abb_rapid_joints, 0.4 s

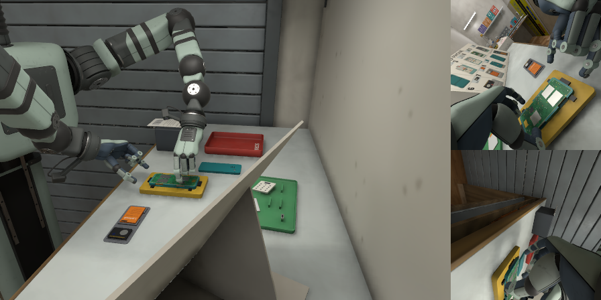R joints 119 5 48 141 -2 55 -118, 330 85 40, 74 21 -64, -28 96 0, 40, tips 12 3 104, 13 75 105, 5 36 63, -8 34 56. L joints 128 46 40 119 22 -15 -89, 433 127 34, 0 -1 -100, -28 96 -1, 34, tips 13 -8 93, 13 -73 97, 5 -36 62, -8 -34 56. Torso joints 670. Base. Camera 773 -390 376, -37 83 -41, 91 41 1
T_ROB_R: MoveAbsJ [118.8,4.9,48.0,141.2,-1.9,54.7,-118.4], vmax, fine, tool0;
T_ROB_R: g_MoveTo 40.1;
T_ROB_R: Set_thumb [12.3,3.2,104.5];
T_ROB_R: Set_index [12.7,75.3,105.2];
T_ROB_R: Set_middle [5.0,36.5,62.7];
T_ROB_R: Set_ring [-8.4,33.8,56.0];
T_ROB_L: MoveAbsJ [127.5,46.0,40.3,119.1,21.8,-14.7,-89.1], vmax, fine, tool0;
T_ROB_L: g_MoveTo 33.9;
T_ROB_L: Set_thumb [13.2,-8.0,92.9];
T_ROB_L: Set_index [12.8,-72.6,96.8];
T_ROB_L: Set_middle [5.2,-36.4,62.1];
T_ROB_L: Set_ring [-8.3,-34.0,55.7];
Set_torso [670.3];
Set_base [0.0,0.0,0.0];

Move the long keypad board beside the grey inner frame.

T_ROB_R: MoveAbsJ [118.8,4.9,48.0,141.2,-1.9,54.8,-118.5], vmax, fine, tool0;
T_ROB_R: g_MoveTo 39.5;
T_ROB_R: Set_thumb [12.4,3.5,104.5];
T_ROB_R: Set_index [12.8,75.1,105.1];
T_ROB_R: Set_middle [5.0,36.5,62.8];
T_ROB_R: Set_ring [-8.4,33.8,56.3];
T_ROB_L: MoveAbsJ [126.5,45.4,40.6,119.5,21.0,-13.3,-88.7], vmax, fine, tool0;
T_ROB_L: g_MoveTo 24.5;
T_ROB_L: Set_thumb [13.3,-16.8,89.7];
T_ROB_L: Set_index [13.8,-63.5,93.1];
T_ROB_L: Set_middle [5.2,-36.4,60.1];
T_ROB_L: Set_ring [-8.3,-34.0,53.7];
Set_base [-0.2,-0.1,0.0];
